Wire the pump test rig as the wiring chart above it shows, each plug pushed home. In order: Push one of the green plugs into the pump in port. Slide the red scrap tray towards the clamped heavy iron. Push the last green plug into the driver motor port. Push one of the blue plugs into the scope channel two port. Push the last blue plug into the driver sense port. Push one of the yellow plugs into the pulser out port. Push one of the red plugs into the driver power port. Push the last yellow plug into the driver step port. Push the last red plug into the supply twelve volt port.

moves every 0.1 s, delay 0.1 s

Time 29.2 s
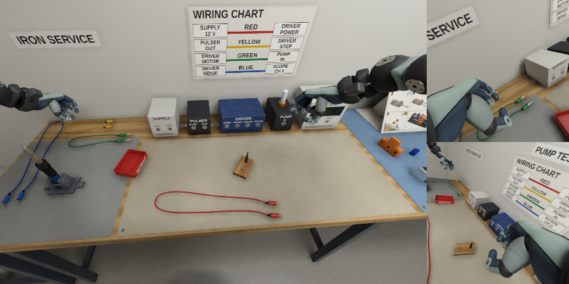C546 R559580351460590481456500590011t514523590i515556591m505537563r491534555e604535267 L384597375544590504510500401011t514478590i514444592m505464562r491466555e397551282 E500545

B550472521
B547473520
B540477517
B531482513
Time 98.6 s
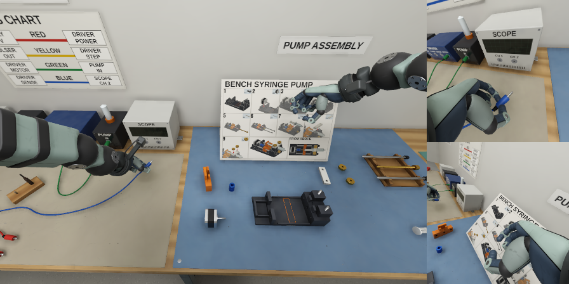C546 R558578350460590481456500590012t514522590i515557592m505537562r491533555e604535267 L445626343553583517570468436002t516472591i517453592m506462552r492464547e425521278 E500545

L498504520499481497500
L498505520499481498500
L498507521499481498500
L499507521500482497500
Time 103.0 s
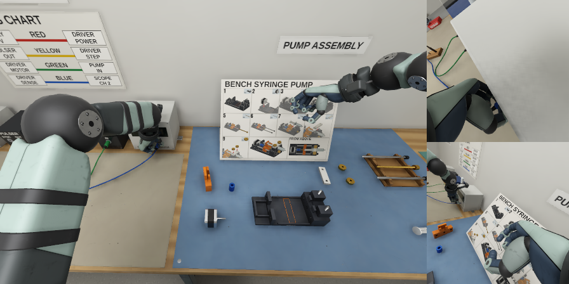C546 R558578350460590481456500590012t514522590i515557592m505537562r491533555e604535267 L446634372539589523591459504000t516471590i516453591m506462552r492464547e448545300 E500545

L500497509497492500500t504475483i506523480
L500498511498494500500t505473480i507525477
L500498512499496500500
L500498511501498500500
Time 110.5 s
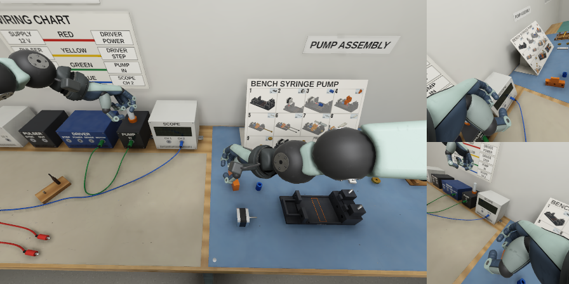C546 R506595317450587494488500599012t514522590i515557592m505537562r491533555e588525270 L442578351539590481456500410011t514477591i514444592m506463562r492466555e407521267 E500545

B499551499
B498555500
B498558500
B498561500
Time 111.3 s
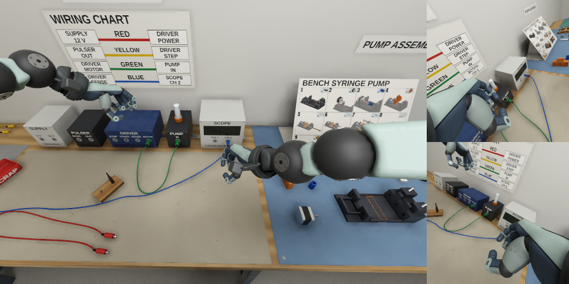C546 R506595317450587494488500599012t514522590i515557592m505537562r491533555e587525270 L442578351539590481456500410011t514477591i514444592m506463562r492466555e406521267 E500545

B498570499
B498571500
B498572500
B498572499
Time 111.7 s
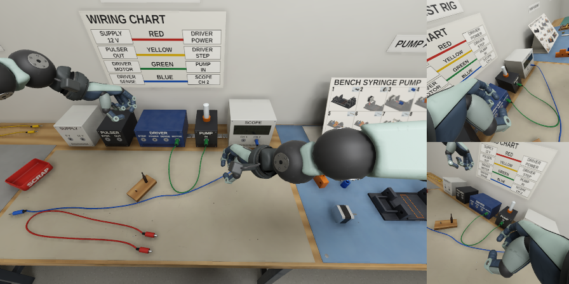C546 R506595317450587494488500599012t514522590i515557592m505537562r491533555e588525270 L442578351539590481456500410011t514477591i514444592m506463562r492466555e407521267 E500545

B498574499
B498573499
B499573499
B499572499
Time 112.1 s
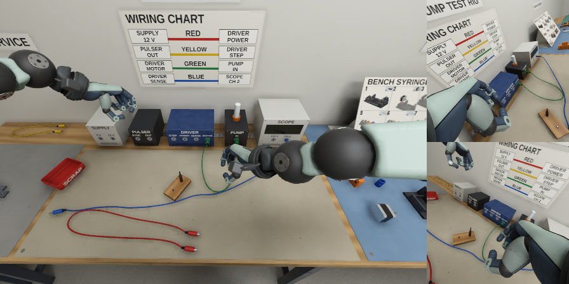C546 R506595317450587494488500599012t514522590i515557592m505537562r491533555e587525270 L442578351539590481456500410011t514477591i514444592m506463562r492466555e406521267 E500545

B498571499
B498571499
B498569499
B498568500
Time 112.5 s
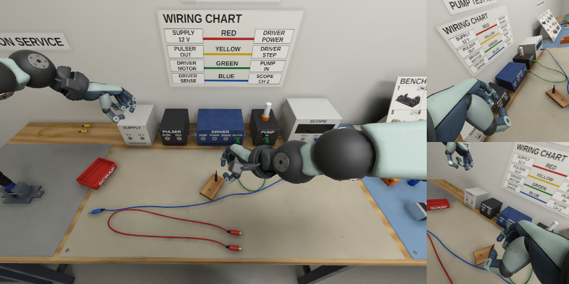C546 R506595317450587494488500599012t514522590i515557592m505537562r491533555e588525270 L442578351539590481456500410011t514477591i514444592m506463562r492466555e407521267 E500545

B498566500
B499564499
B499562499
B498559499
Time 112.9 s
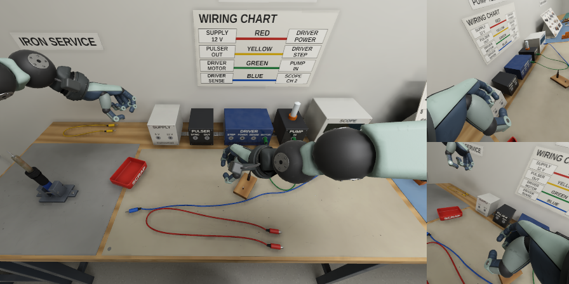C546 R506595317450587494488500599012t514522590i515557592m505537562r491533555e588525270 L442578351540590481456500410011t514477591i514444592m506463562r492466555e407521267 E500545

B498557500
B499554499
B499550499
B499547499
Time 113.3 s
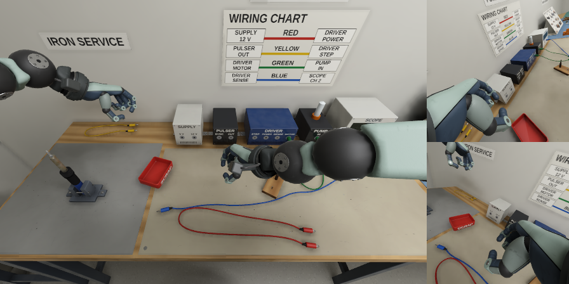C546 R506595317451587494488500599012t514522590i515557592m505537562r491533555e589525271 L442578351540590481456500410011t514477591i514444592m506463562r492466555e408521267 E500545

B499544500
B499539500
B499536500
B499532500
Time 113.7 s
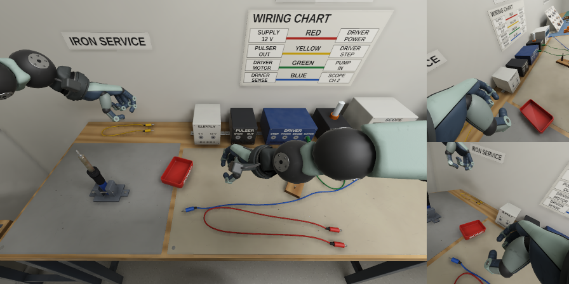C546 R506595317450587494488500599012t514522590i515557592m505537562r491533555e590525270 L443578351540590481456500410011t514477591i514444592m506463562r492466555e409521267 E500545

B499528500
B499524500
B499520499
B500515499
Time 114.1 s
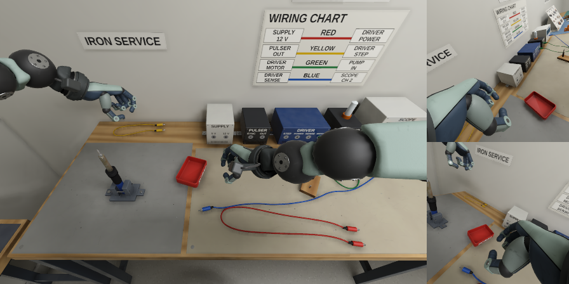C546 R506595317450587494488500599012t514522590i515557592m505537562r491533555e591525270 L443578351540590481456500410011t514477591i514444592m506463562r492466555e410521267 E500545

B500510500
B500506500
hold
hold
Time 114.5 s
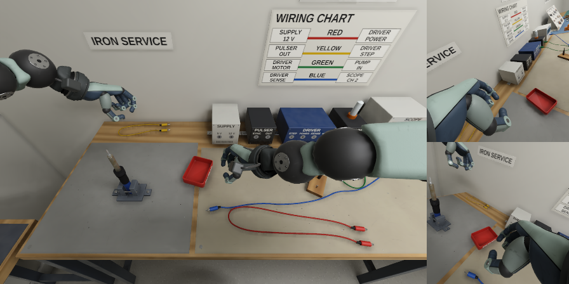C546 R506595317450587494488500599012t514522590i515557592m505537562r491533555e592525270 L443578351540590481456500410011t514477591i514444592m506463562r492466555e411521267 E500545

hold
hold
hold
R502510499500498500500
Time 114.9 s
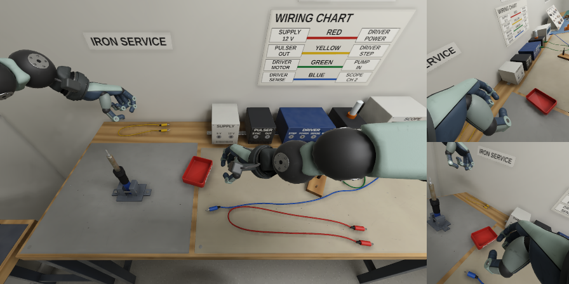C546 R506595317450587494488500599012t514522590i515557592m505537562r491533555e591525270 L442578351539590481456500410011t514477591i514444592m506463562r492466555e410521267 E500545

R505522499500496500500
R506535499500495500500
R506543499500494500500
R505547498500494500500
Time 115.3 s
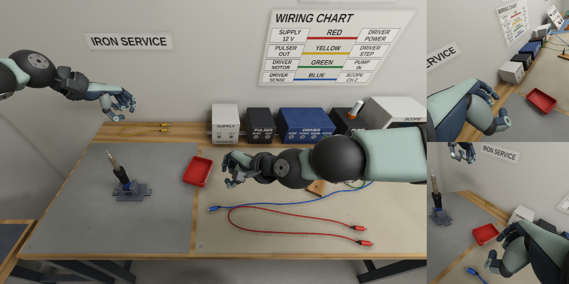C546 R507606317451587491482500598012t514522590i515557592m505537562r491533555e594533277 L442578351539590481456500410011t514477591i514444592m506463562r492466555e410521267 E500545

R504547498500494500500
R503545498500495500500
R503541499500497500500
R503533499e504530513
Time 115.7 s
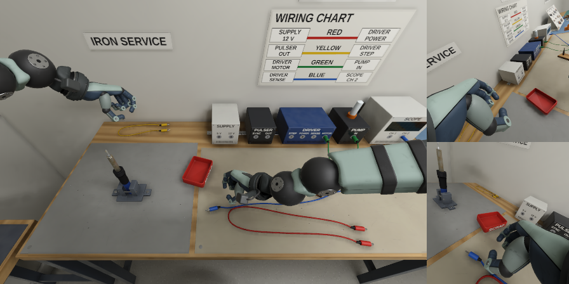C546 R509626316452587487474500597012t514522590i515557592m505537562r491533555e596547286 L442578351539590481456500410011t514477591i514444592m506463562r492466555e410521267 E500545

R502525498
R501513499
hold
R500500499
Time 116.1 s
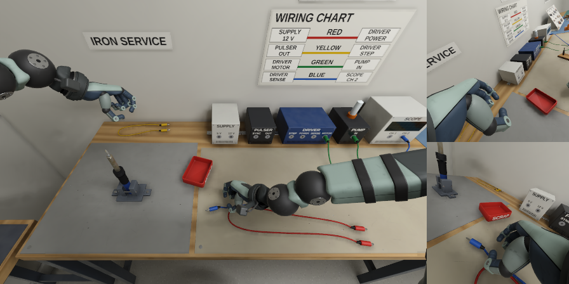C546 R509634316452587487474500597012t514522590i515557592m505537562r491533555e597553288 L442578350539590481456500410011t514477591i514444592m506463562r492466555e410521267 E500545

hold
R498500498
R489505496500499500500
R480511494
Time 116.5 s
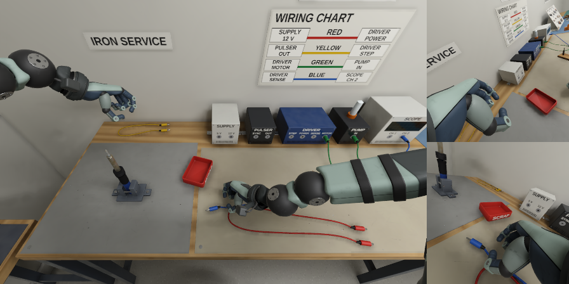C546 R507635316452587487474500596012t514522590i515557592m505537562r491533555e595553290 L442578351539590481456500410011t514477591i514444592m506463562r492466555e410521267 E500545

R479514494501499500500
R484515495
R491513496
R496510498
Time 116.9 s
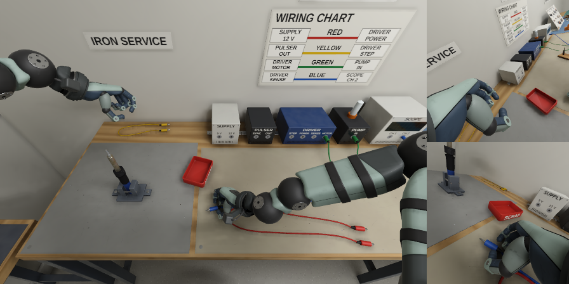C546 R501642314452587487473500596012t514522590i515557592m505537562r491533555e588558296 L442578350539590481456500410011t514477591i514444592m506463562r492466555e410521267 E500545

R499506499
hold
Rt500500501
hold
Rt500501501i500499501
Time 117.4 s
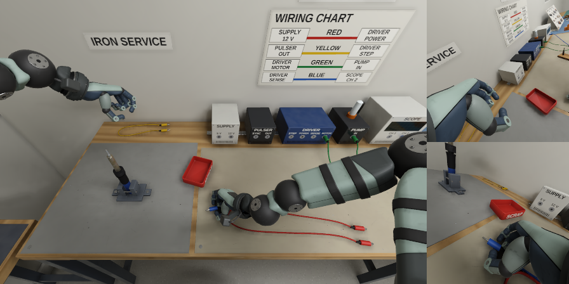C546 R500642314452587487473499596012t515522590i515556591m505537562r491533555e587559296 L442578351539590481456500410011t514477591i514444592m506463562r492466555e410521267 E500545

Rt500505501i500495501
Ri500495500
Ri500495500
Rt499502500i500495500
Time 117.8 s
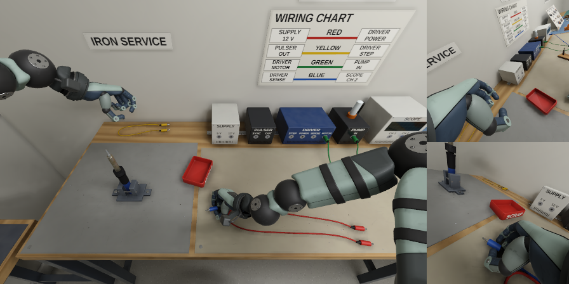C546 R500642314452587487473499596006t516526590i515552591m505537562r491533555e587559296 L442578351539590481456500410011t514477591i514444592m506463562r492466555e410521267 E500545

Ri501495500
Rt499502500i501495500
Rt499499500i500499500
Rt499503498i500497498m500500499
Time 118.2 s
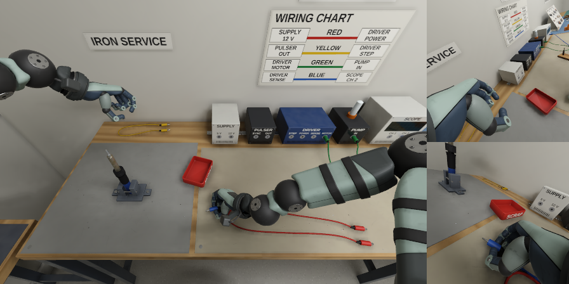C546 R500642314452587487473499596003t515527590i516548592m505537562r491533555e587559296 L442578351539590481456500410011t514477591i514444592m506463562r492466555e410521267 E500545

Rt500506497i501494496m500500497r500500498
Rt500509496i501493495
Rt500508497i501493497m500500497r500500497
Rt500509497i501492497m500500497
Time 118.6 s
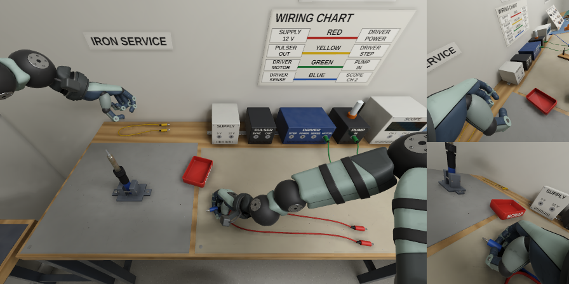C546 R500643314452587487473499596002t516528589i516547590m505537560r491533553e587559297 L442578351539590481456500410011t514477591i514444592m506463562r492466555e410521267 E500545

Rr500500498
Rm500500497r500500498
R501501499t501511495i502491495r500500498
R501496499t501514493i503487493m500500498r500501498
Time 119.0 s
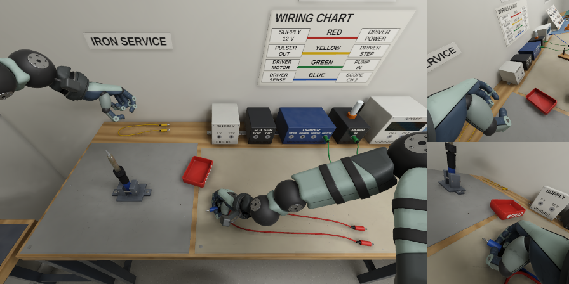C546 R500643314452587487473499596001t515528589i516547591m505537556r491533550e587559297 L442578351539590481456500410011t514477591i514444592m506463562r492466555e410521267 E500545

R501491499t501515493i503487492m500500498r500501498
R502483499500502500500t501513494i502488493m500500498
R504478500500506500500t501509497i502492496r500501498
R507477501501511500500t501507497i501494497m500501499
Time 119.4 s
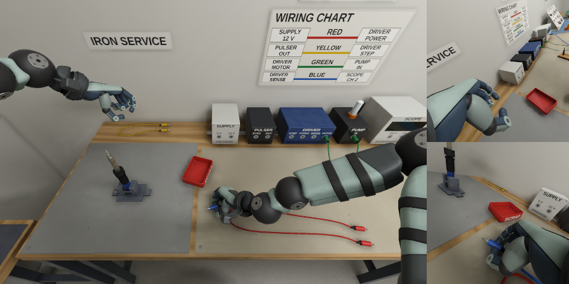C546 R501637314451587489477500597001t515528590i517547591m505537554r491535548e587553294 L442578350539590481456500410011t514477591i514444592m506463562r492466555e410521267 E500545

R511479503501515500500t501507497m500501499r500501499
R514482505501518500500i500493496r500501499
R515484506501519500500
R516487505502519500500
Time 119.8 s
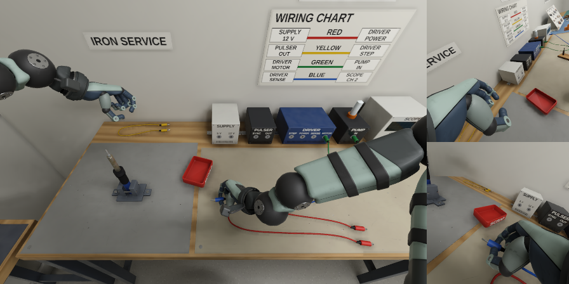C546 R506629317450587501500499600002t515528590i516547591m505538553r491536547e580541292 L442578350539590481456500410011t514477591i514444592m506463562r492466555e410521267 E500545

R518489506502519500500
R519490506501519500500t502510496i501491495e471479496
R519491506501519500500t502508496i501492495
R520492507501519500500t501508497i500492496
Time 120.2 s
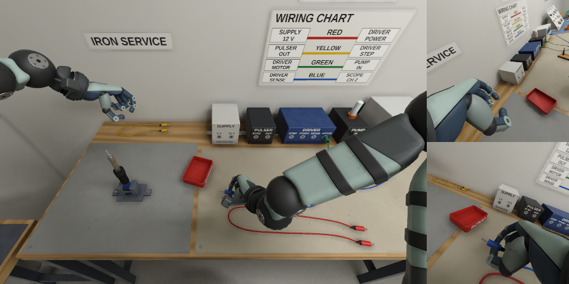C546 R514626320453587516527497596002t515528590i517547592m505538553r491536546e568532290 L442578351539590481456500410011t514477591i514444592m506463562r492466555e410521267 E500545

R521493507501519500500t501507497i500493496
R521494507501519500500
R522494508502519500500
R522495508502519499500
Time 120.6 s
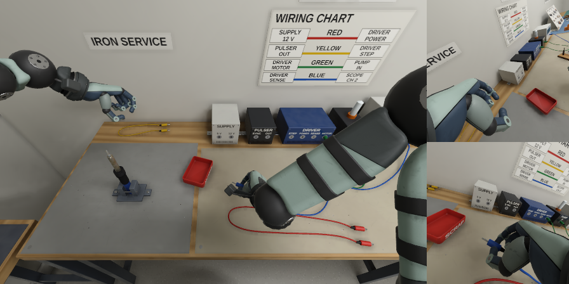C546 R523623324460587530552495585002t516528590i516547592m505538553r491536546e557526287 L442578351539590481456500410011t514477591i514444592m506463562r492466555e410521267 E500545

R524495508501519499500
R525496509501519500500
R526497509501519500500
R528497510501519499500
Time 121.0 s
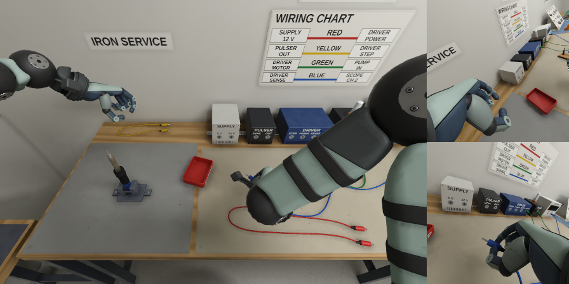C546 R533622329470586540573494568002t516528590i516547592m505538553r491536546e552525286 L442578351539590481456500410011t514477591i514444592m506463562r492466555e410521267 E500545

R529497511501519499500
R533498512500518499500e509505504
R536499513500516499500e516506505
R535499512500511499500e521505503
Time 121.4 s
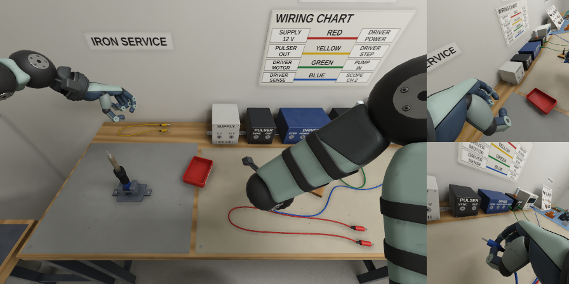C546 R547621334483587547588492547002t516528590i516547592m505538553r491536546e555526287 L442578351540590481456500410011t514477591i514444592m506463562r492466555e411521267 E500545

R529500510
R517499505
R506499501
R501499499501500500500
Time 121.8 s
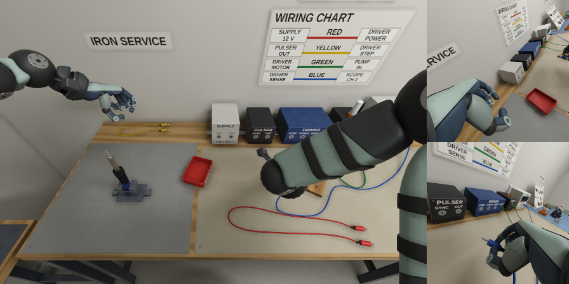C546 R554621337485587548590492543002t516528590i516547592m505538553r491536546e561526287 L442578350539590481456500410011t514477591i514444592m506463562r492466555e410521267 E500545

hold
hold
B501500500
B508496501
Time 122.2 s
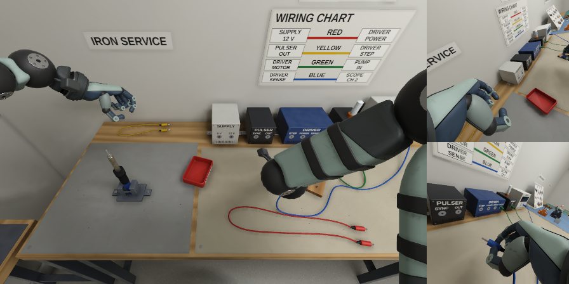C546 R554621337485586548590491543002t516528590i516547592m505538553r491536546e561526287 L442578351539590481456500410011t514477591i514444592m506463562r492466555e410521267 E500545

B520490502
B531484503
B536482504
B532483503
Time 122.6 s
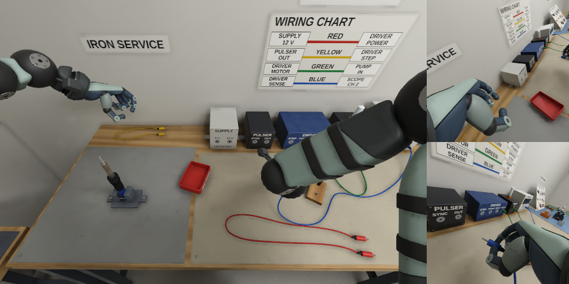C546 R555621338485586548590491543002t516528590i516547592m505538553r491536546e561526287 L443578351539590480456500410011t514477591i514444592m506463562r492466555e411522268 E500545

B521489502
hold
hold
hold
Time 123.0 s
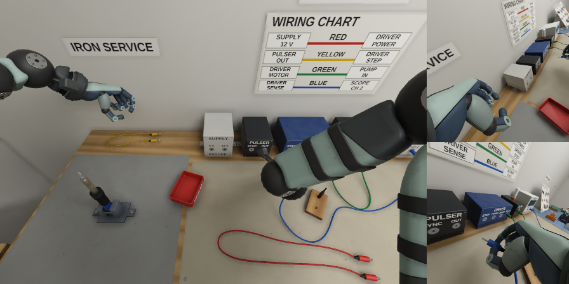C546 R554620336485586548590491543002t516528590i516547592m505538553r491536546e560526286 L442578349539590481456500410011t514477591i514444592m506463562r492466555e410521265 E500545

hold
hold
hold
hold
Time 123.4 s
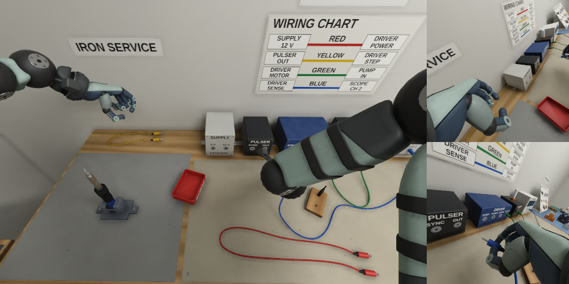C546 R554621337485586548590491543002t516528590i516547592m505538553r491536546e561526286 L442579351539590480456500410011t514477591i514444592m506463562r492466555e410521267 E500545

hold
hold
hold
hold
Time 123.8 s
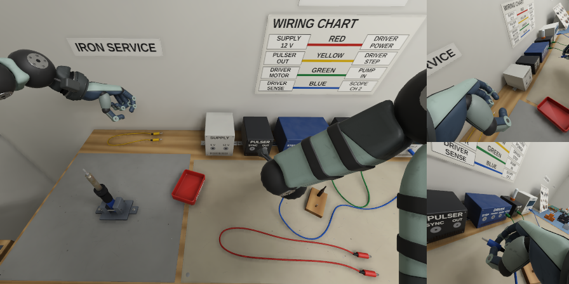C546 R554620337485586548590491543002t516528590i516547592m505538553r491536546e561526287 L442578351539590481456500410011t514477591i514444592m506463562r492466555e410521267 E500545

R513501503500501500500
R526501506500503500500
R539502508500505500500
R547503510500508500500
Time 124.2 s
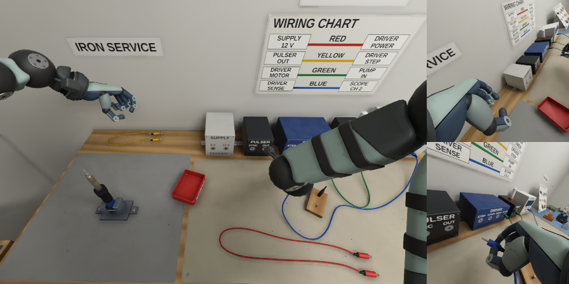C546 R564621340487586549591491540002t516528590i516547592m505538553r491536546e568527286 L442578350540590481456500410011t514477591i514444592m506463562r492466555e410521267 E500545

R551504511500511500500
R550506511500513500500
R548509512500515500500
R546513514501516500500e515520509
